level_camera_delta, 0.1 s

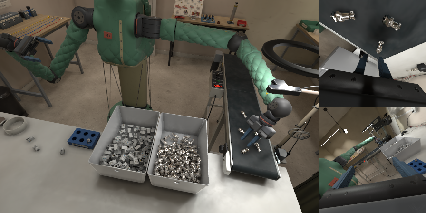R -574 431 818, 97 7 -22, -23 39 -89, 110. L 457 673 468, -40 89 -23, 37 -7 -93, 32. Base. Camera 822, 3 70 71, 100 -5 0

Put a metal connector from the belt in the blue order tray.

R500500500500500500500 L524509490504495507500 B500500500
